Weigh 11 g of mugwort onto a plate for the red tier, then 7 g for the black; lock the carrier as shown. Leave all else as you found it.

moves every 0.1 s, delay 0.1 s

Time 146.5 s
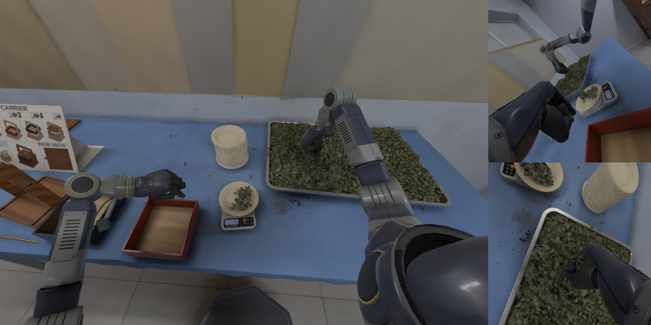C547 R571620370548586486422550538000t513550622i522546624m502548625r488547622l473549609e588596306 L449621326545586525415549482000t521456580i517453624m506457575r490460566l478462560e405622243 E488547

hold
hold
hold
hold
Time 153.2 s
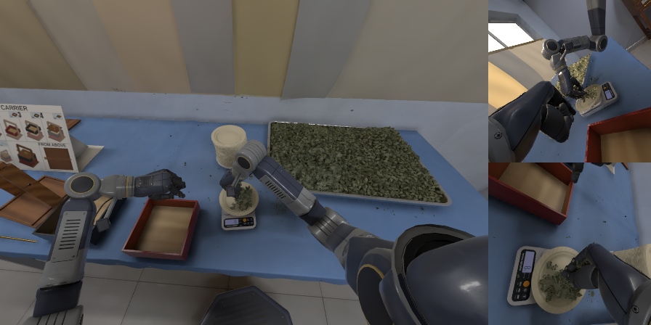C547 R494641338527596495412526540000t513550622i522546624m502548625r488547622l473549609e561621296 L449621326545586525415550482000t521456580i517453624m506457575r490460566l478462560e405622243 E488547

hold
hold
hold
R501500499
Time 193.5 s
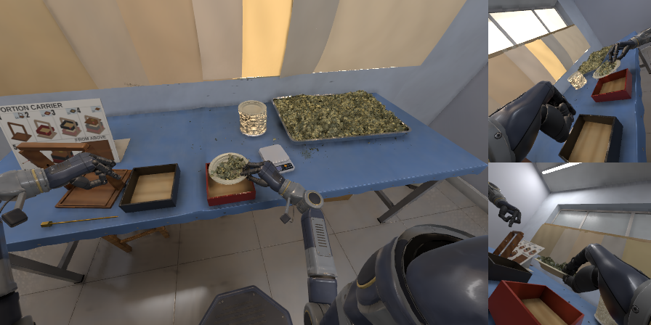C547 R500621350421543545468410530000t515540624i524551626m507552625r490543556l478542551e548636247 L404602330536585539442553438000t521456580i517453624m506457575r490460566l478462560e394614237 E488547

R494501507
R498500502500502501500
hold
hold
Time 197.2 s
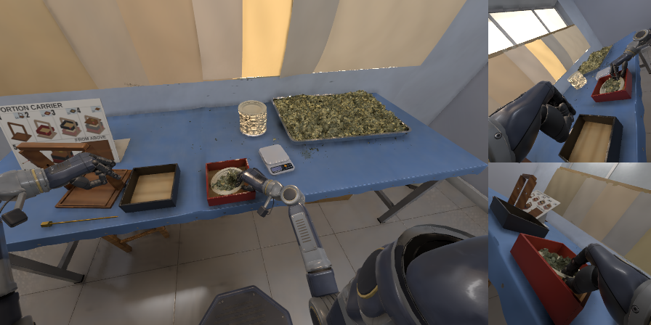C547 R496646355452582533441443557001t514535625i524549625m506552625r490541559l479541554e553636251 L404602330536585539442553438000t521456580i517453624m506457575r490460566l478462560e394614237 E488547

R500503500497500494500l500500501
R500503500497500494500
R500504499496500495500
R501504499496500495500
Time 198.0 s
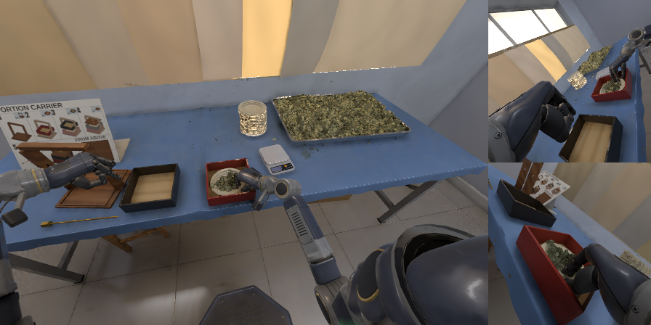C547 R496650355466591523433459562006t514531626i524551626m506554626r490541560l478541555e559635259 L404602330536585539442553438000t521456580i517453624m506457575r490460566l478462560e394614237 E488547

R500502500496500494500
R500502499496500494500
R500501499496500494500
R500502500497500495500
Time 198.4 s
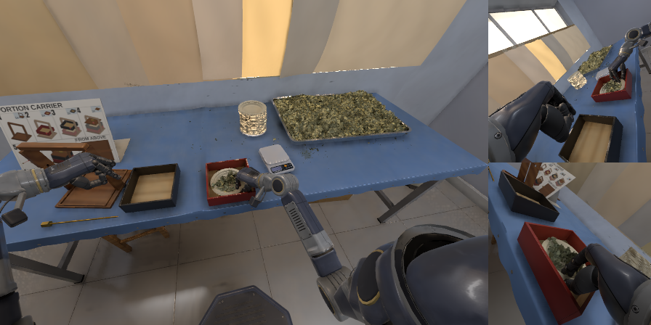C547 R496650355473595518431468565009t514530626i524551626m506555626r490541560l478541555e562634264 L404602330536585539442553438000t521456580i517453624m506457575r490460566l478462560e394614237 E488547

R501502500498500497500
hold
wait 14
Ri499495498l501499500
Rt501511497i499499499m500498498r500500502l501499501
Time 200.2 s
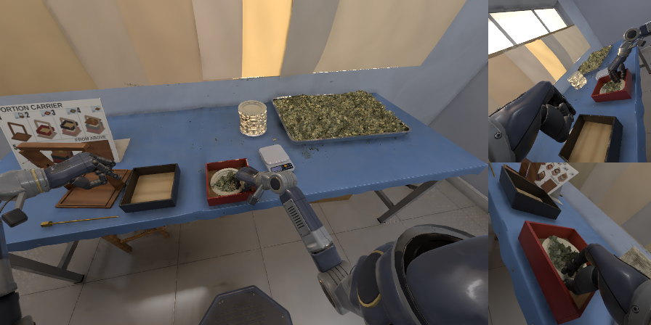C547 R496651355477596516429472565009t514529626i525551626m506556626r490541560l478541555e563633267 L404602330536585539442553438000t521456580i517453624m506457575r490460566l478462560e394614237 E488547

Rt501506498i499501499m500503499r500498503l501498503
Rt501503498i499511500m500506499r500498504l500499504
Rt501502498i500510499m500507500l500500504
Rt501502498i500510497m500504500r500500502l500500502
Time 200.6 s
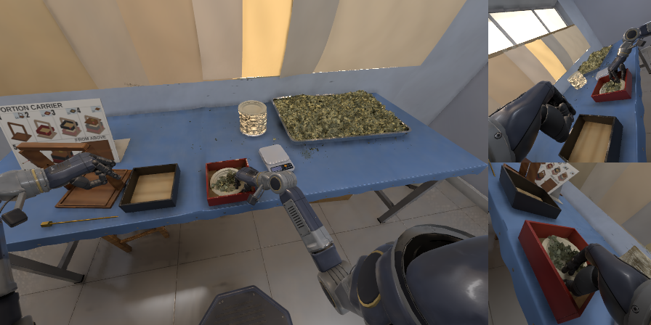C547 R496651355477596516429473565013t515530625i524557627m507560625r490539564l479539558e563633267 L404602330536585539442553438000t521456580i517453624m506457575r490460566l478462560e394614237 E488547

Ri500507498
Ri500502500r500501501
Rt500500501i500499501
hold
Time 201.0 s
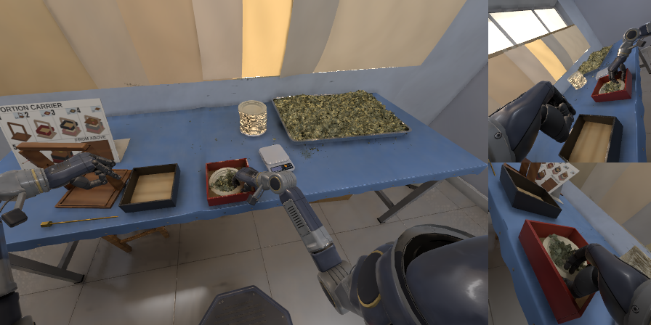C547 R496651355477596516429473565016t515532623i524564625m507562625r490540566l479539559e563633267 L404602330536585539442553438000t521456580i517453624m506457575r490460566l478462560e394614237 E488547

hold
hold
hold
hold
R501499499499500499500
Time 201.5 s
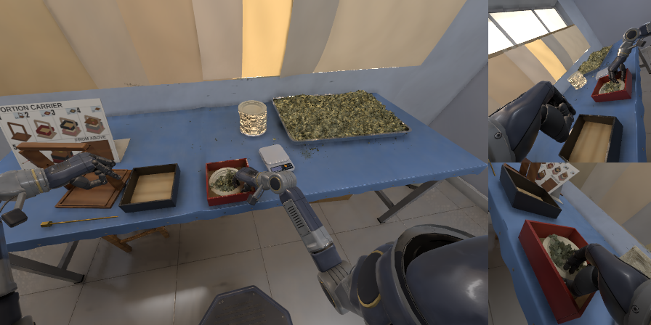C547 R496651355477596516429473565016t515532625i524562625m507562625r490540566l479539559e563633267 L404602330536585539442553438000t521456580i517453624m506457575r490460566l478462560e394614237 E488547

R500495499497499495500
R500490500495500492500
R501485499496500494500
R502481498
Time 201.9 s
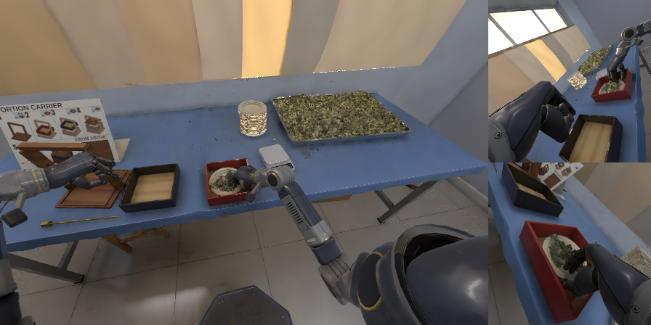C547 R496649354484598511427480566016t515532625i524562625m507562625r490540566l479539559e565631273 L404602330536585539442553438000t521456580i517453624m506457575r490460566l478462560e394614237 E488547

R503477498
R503473498500500501500
R505467497502500504500
R507461495505500508500
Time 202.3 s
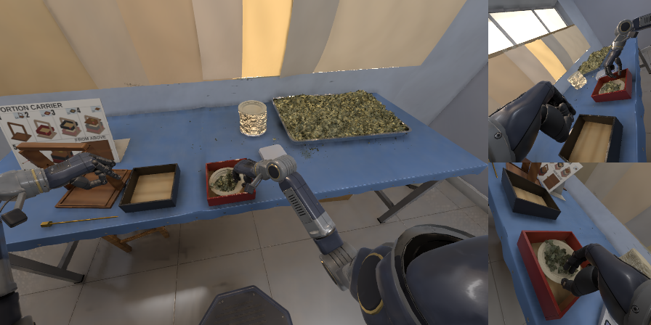C547 R497639354485598510427482566016t515532625i524562625m507562625r490540566l479539559e566629278 L404602330536585539442553438000t521456580i517453624m506457575r490460566l478462560e394614237 E488547

R508456494506500509500e507498500
R508454494506500509500e508496504
R508453495506500509500e507496506
R508457495506500509500e506496507
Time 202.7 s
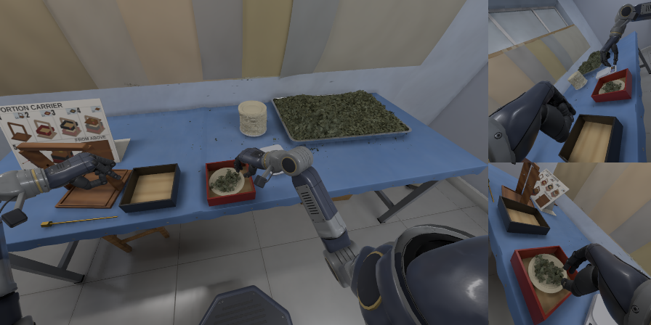C547 R499620352473595518430468564016t515532625i524562625m507562625r490540566l479539559e569628279 L404602330536585539442553438000t521456580i517453624m506457575r490460566l478462560e394614237 E488547

R505474496504500506500
R502491498
hold
hold
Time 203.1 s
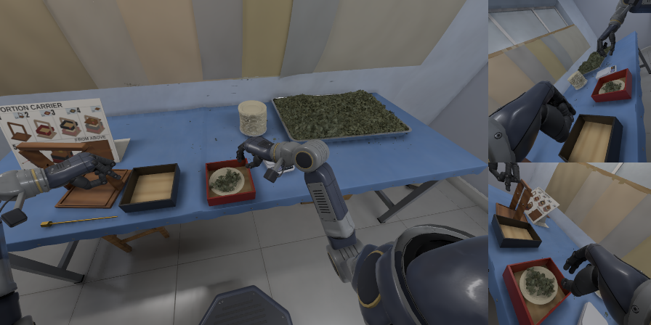C547 R501608351465591524434458562016t515532625i524562625m507562625r490540566l479539559e570627281 L404602330536585539442553438000t521456580i517453624m506457575r490460566l478462560e394614237 E488547

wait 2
Lt500500502i499496501
Lt499502517i498482504m500499511
Lt497518538i501462505m499489532
Lt495546540i505449500m499461546
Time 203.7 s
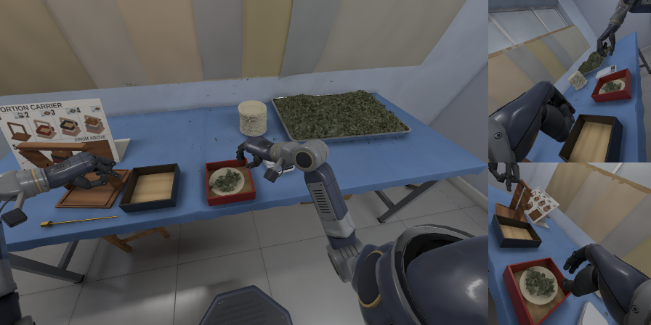C547 R501608351465591524434458562016t515532625i524562625m507562625r490540566l479539559e570627281 L404602330536585539442553438000t521456591i516444627m506457582r490460566l478462560e394614237 E488547

Lt495550525i506463498m501441537l501499500
Lt497536506i505480497m502450517
Lt499517498i503488497m501477502
Lt500507498i502491497m500491499
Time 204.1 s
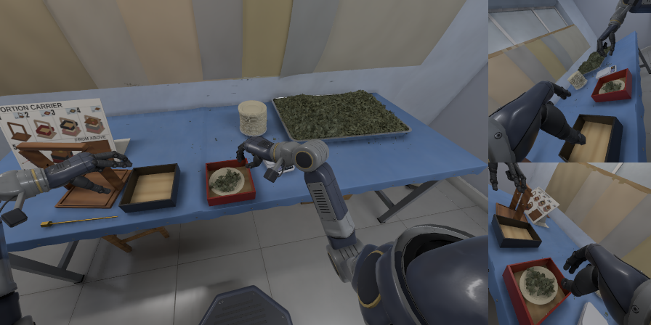C547 R501608351465591524434458562016t515532625i524562625m507562625r490540566l479539559e570627281 L404602330536585539442553438092t515507624i522402627m506399626r490460566l478461560e394614237 E488547

hold
hold
hold
hold
R501498504501494504500t500497500i500503500m500503500 L510499506500504500500t500490502i500502500m500505500
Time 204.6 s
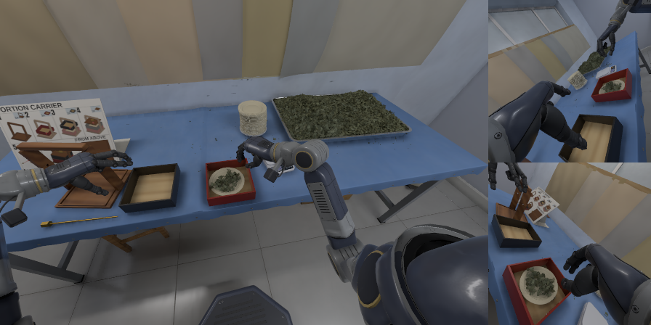C547 R501608351465591524434458562016t515532625i524562625m507562625r490540566l479539559e570627281 L404602330536585539442553438096t515512623i523398626m506394625r490460566l479461560e394614237 E488547

R501497508503487508500 L518498513500509501500i500502500
R502496510504485509500t500497500 L521498515500510501500m500505500
R503496511503486509500 L521499515500510500500t500495500m500505500
R502495510503486509500 L521499514500510500500i501496498m500505500
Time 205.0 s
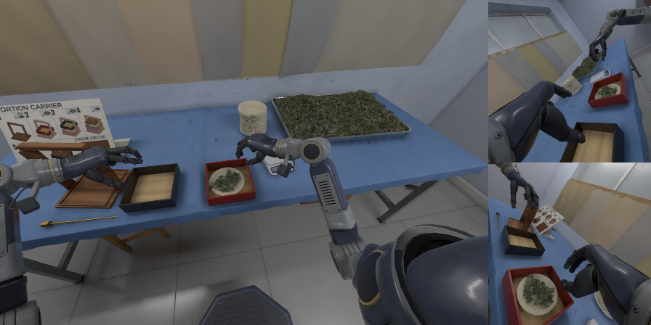C547 R501607354452585520429449547022t515529625i524565625m507565625r490540566l479539559e572626281 L412601335540585534435552445085t515503625i523405627m506399625r490460566l479461560e393611243 E488547

R501495509504486510500 L521498514500509501500t500497499i501496498m500505500
R501496509504486510500 L521498514500509501500t499496500i501492498m500505500
R502496510503485509500 L521498514500510501500t499495500m500505500e498487522
R501496510503485509500 L521498514500510500500t500494500i500493498m500505500e499486522
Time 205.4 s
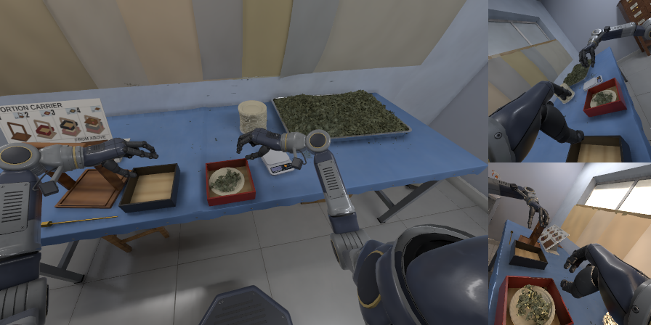C547 R500604359436576511429436529022t515528625i524565625m507565625r490540566l479539559e573624286 L421601342544586527427552456079t515498624i524401626m506406625r490460566l479461560e392607252 E488547

R501496510503486509500 L521498514500509500500m500505500
R501496510504486509500 L521498514500509501500t500496500m500505500
R501496510504486509500 L521498514500510501500t500495500m500505500
R500496510503486509500 L520498515500510500500m500505500
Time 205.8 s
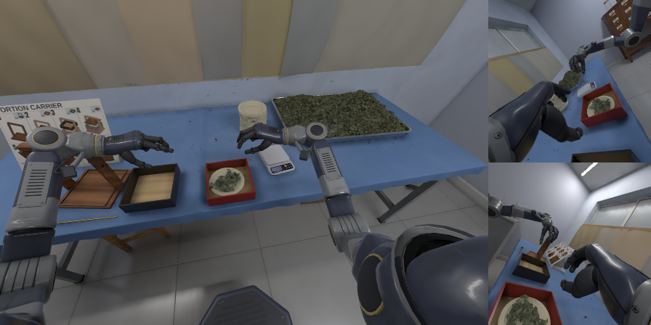C547 R500603363425566500434425509022t515528625i524565625m507565625r490540566l479539559e572619295 L430601348547586520420551467073t515492624i524396625m506412625r490460566l479461560e393602262 E488547

R500496510503486509500 L520498515500509500500t500496500m500505500
R500496510503486509500 L521498514500509501500t500496500m500505500
R500496509503487508500 L519498512500509501500m500505500
R500497505502492505500 L512498507500505500500t500497500m500505500
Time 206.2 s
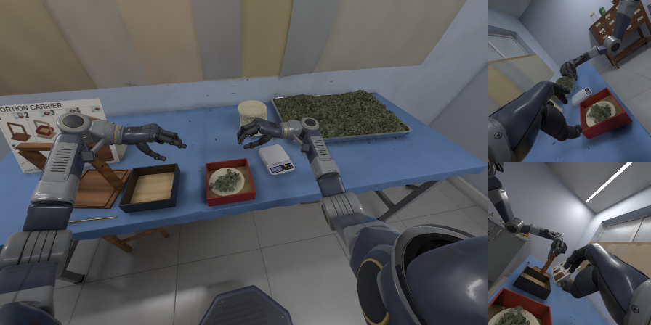C547 R500601368418555485445417492022t515528625i524565625m507565625r490540566l479539559e568610306 L439600355548587512416550479064t515487624i524396625m506418625r490460566l479461560e397595273 E488547

R500499501501497502500 Lt500497500m500505500
R500499498 L500499498500500500500m500505500
Lt500498500m500505500
Lt500498500m500505500
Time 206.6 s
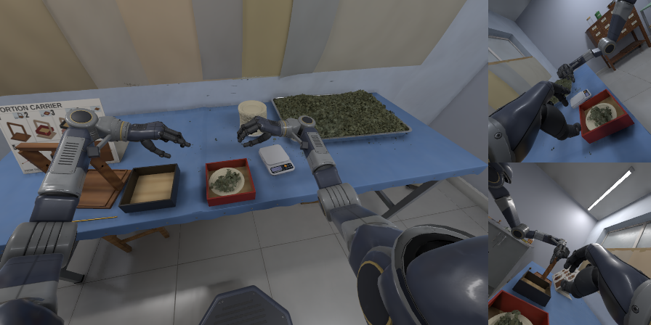C547 R500600369417553482449415488022t515528625i524565625m507565625r490540566l479539559e565606310 L441600356549587511415550482058t515484624i524396625m506425625r490460566l479461560e398593277 E488547

Lt500498500m500505500
Lt500498500m500505500
L500500499t500498500m501505500
Lt500498500m501505500
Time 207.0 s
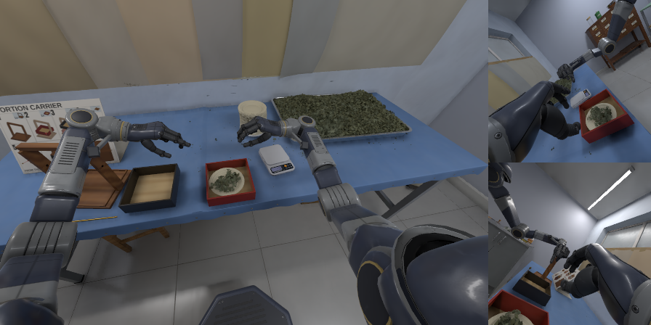C547 R500600369417553482448415488022t515528625i524565625m507565625r490540566l479539559e565606310 L441600356549587510415550482053t515482624i524396625m506431625r490460566l479461560e398593277 E488547

Lt500502500m500505500
Lm500505500
Lm500505500
L500499499m500505500
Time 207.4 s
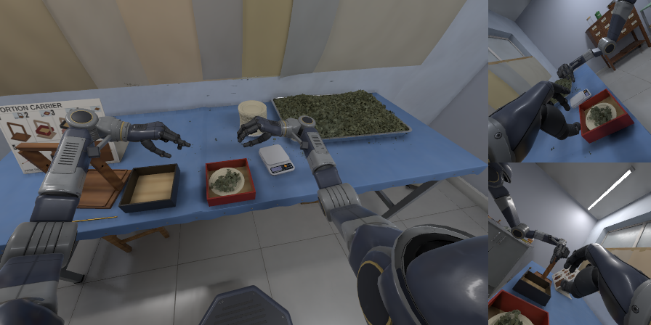C547 R500600369417553482448415488022t515528625i524565625m507565625r490540566l479539559e565606310 L441600356549587510415550482051t515483624i524396625m506437625r490460566l479461560e398593277 E488547

Lt500501500m500505500
Lt500499500i500501500m500501500l500500499
Lt500490499i500505501m500503498r500500498l500500498
Lt500496500i500505500m500502500r500501500l501500500 B501499500
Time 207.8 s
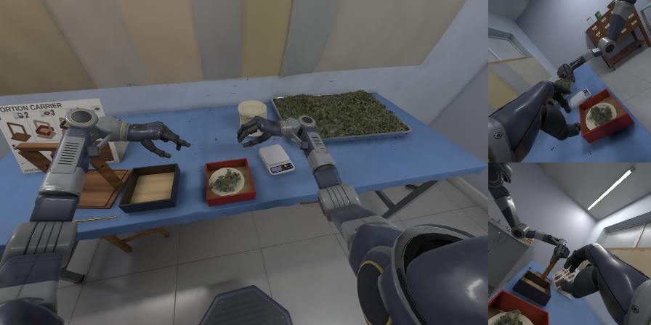C547 R500600369417553482448415488022t515528625i524565625m507565625r490540566l479539559e565606310 L441600356549587510415550482048t515483624i524398625m506442625r490460566l478461560e398593277 E488547

Lt500497500i500505500r500501500 B505496500
Lt500498501i500503500r500500501l500500501 B512492500
Li500504500 B519487500
Lt500497500i500504500 B526482499
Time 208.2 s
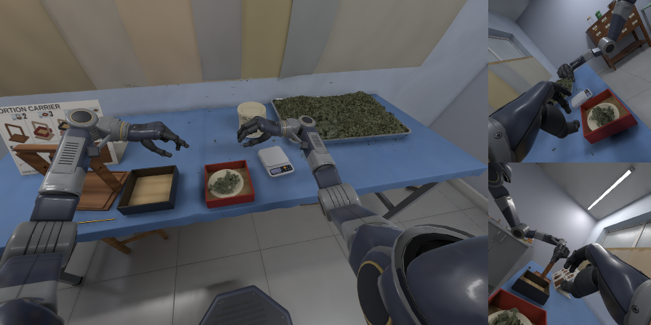C547 R500600369417553482448415488022t515528625i524565625m507565625r490540566l479539559e565606310 L441600357549587511415550482038t515477625i523404626m506444625r490460566l479461560e398593278 E488547

Lt500495500i500504500 B532478499
Lt500495500i500504500 B537474500
Lt500496500i500504500 B541471500
Lt500495500i500504500 B545468499
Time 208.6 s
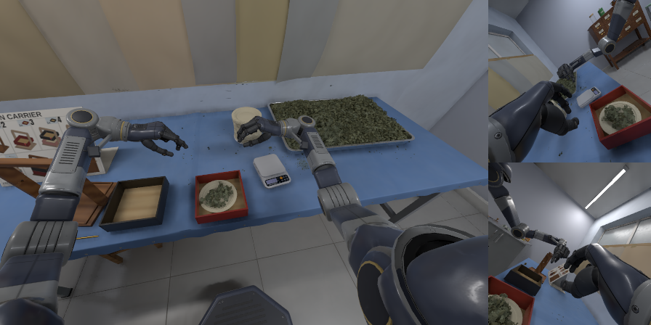C547 R500600369417553482448415488022t515528625i524565625m507565625r490540566l479539559e564606308 L441600356549587511415550482030t515472625i523409626m506444625r490460566l478461560e398593275 E488547

Lt500496500i500504500 B549466499
Lt500496500i500504500 B552465499
Lt500495500i500504500 B553464499
Lt499495500i500504500 B553463499
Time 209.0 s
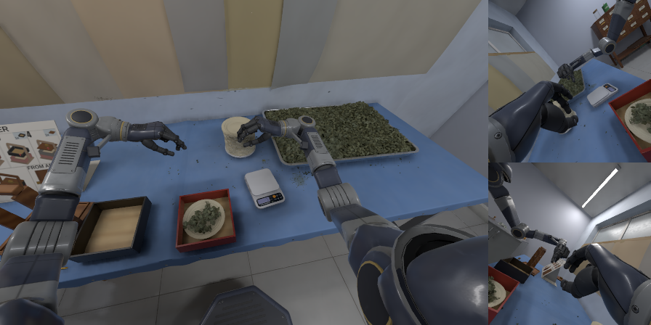C547 R500600369417553482448415489022t515528625i524565625m507565625r490540566l479539559e564606307 L441600356549587511415550482023t516467625i523414626m506444625r490460566l478461560e397593274 E488547

Li500504500 B553463500
Li500504500 B551464500
Li500505500 B549465499
Li500505500 B546468499
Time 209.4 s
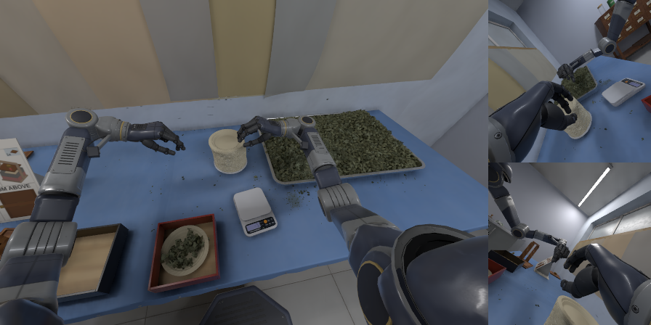C547 R500600368417553482448415489022t515528625i524565625m507565625r490540566l479539559e564606307 L441600356549587510415550482016t515463625i523419626m506444625r490460566l478461560e397593274 E488547

Li500505500 B542471499
Li500505500 B537474500
Li500506500 B532478500
Li500506500 B526482500
